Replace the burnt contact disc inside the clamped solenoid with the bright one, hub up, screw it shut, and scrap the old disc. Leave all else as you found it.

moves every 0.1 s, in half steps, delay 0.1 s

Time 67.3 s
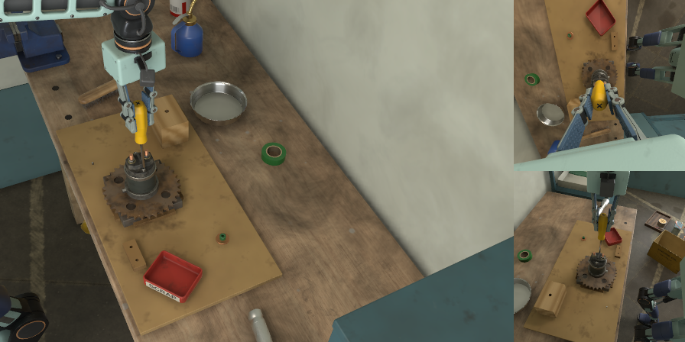C549 R456708462500600500429500430026e381629419

R498504499502394501500
R500504500502394501500
R500504500502392501500
R500504500500394500500
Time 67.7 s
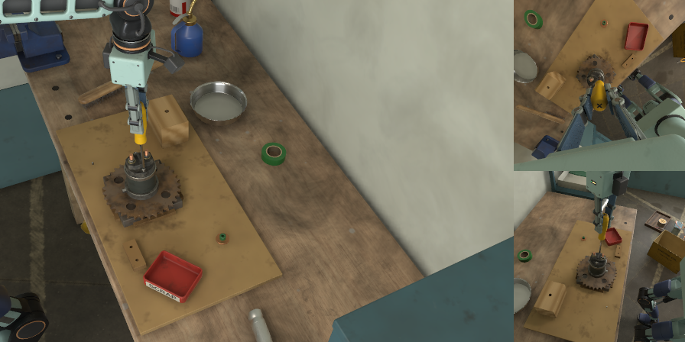C549 R456708462500600500500500400026e381629418

R500504500500394500500
R500504500501394503500
R500504500501394503500
R498504499502394501500
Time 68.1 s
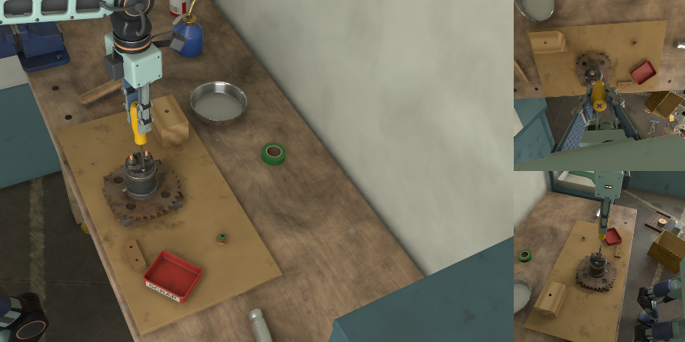C549 R456708462500600500571500429026e381629417

R498504499500392500500
R500504500499394502500
R500504500499394502500
R501504498501394503500
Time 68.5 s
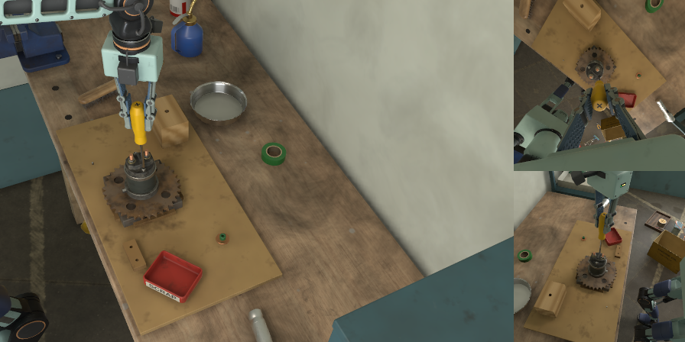C549 R456708462500600500600500501026e382629416

R499504497502394501500
R500504500499394502500
R500504500499394502500
R500504500499392502500
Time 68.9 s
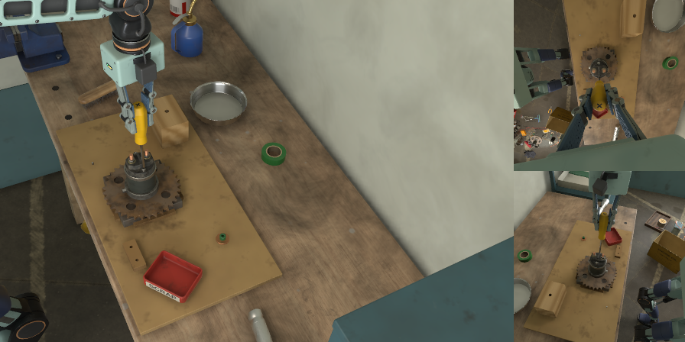C549 R456708462501600500570500572026e382629415

R499502497502402501500
R499494497500452500500
R500488500499514502500
R500488500497564501500
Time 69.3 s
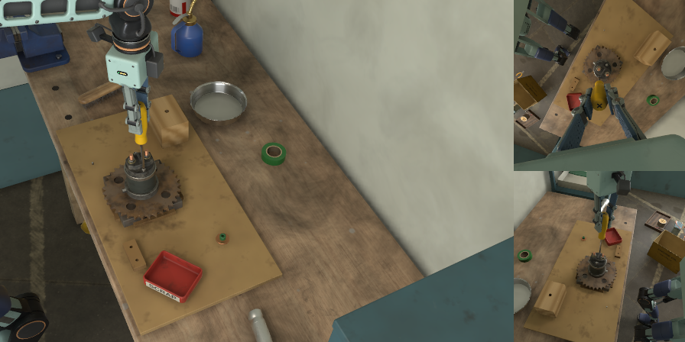C549 R456707462500600500528500596026e382629415

R500494500498596499500
R498498499500608500500
R498500499500610500500
R500500500500610500500
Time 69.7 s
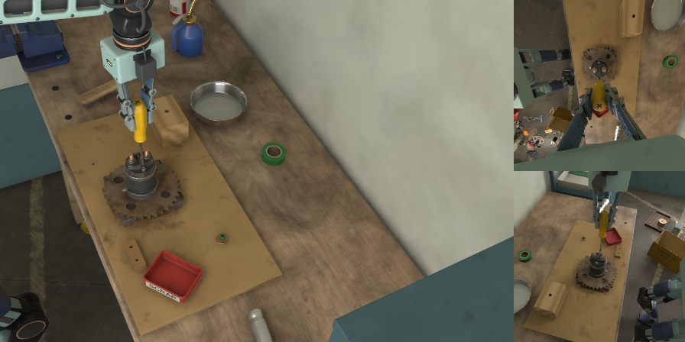C549 R456706461500600500583500555026e382629415

R499500502498612499500
R499500502498610499500
R499500502498612499500
R499498502501612498500
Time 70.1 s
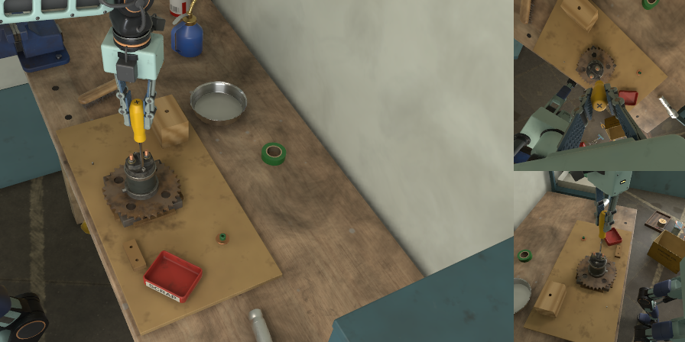C549 R455706462500600500597500475026e382629416

R500498500501610498500
R500500500500612500500
R500500500500612500500
R501500503498610499500
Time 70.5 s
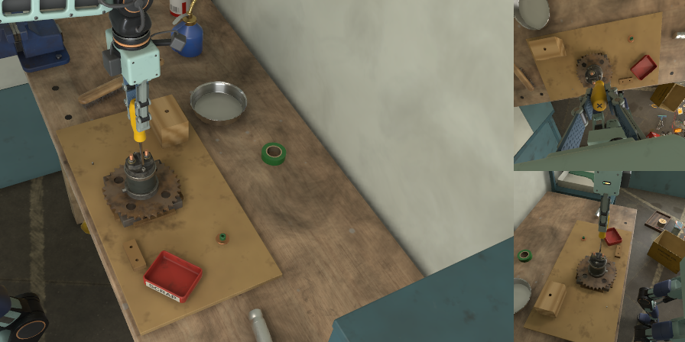C549 R455706462500600500546500411026e381629416

R500500500498612499500
R502500501500612500500
R502500501501610498500
R500498500501612498500
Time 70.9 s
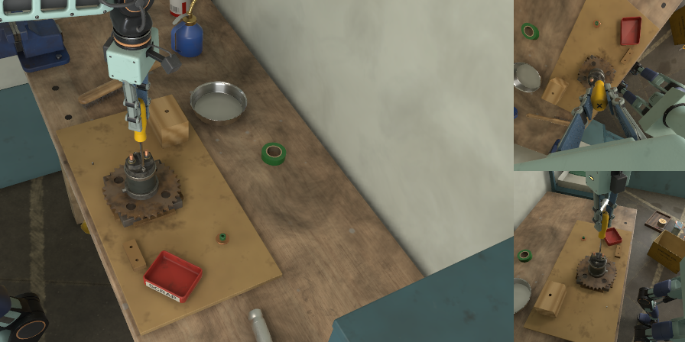C549 R456706462500600500465500406026e381629417

R500498500500610500500
R500500500500612500500
R502500501498612499500
R502500501498610499500
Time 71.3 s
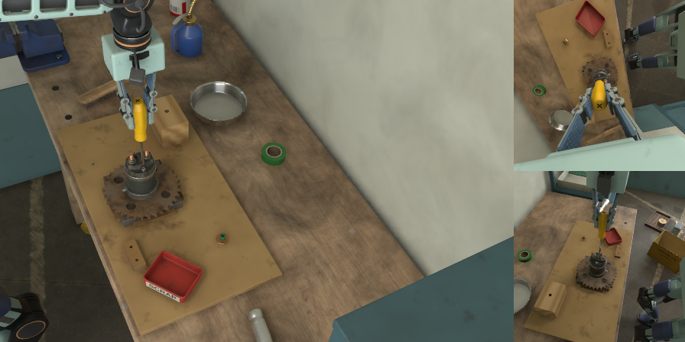C549 R456706462500600500407500463026e381629418

R501500498500604500500
R501500498501566498500
hold
hold
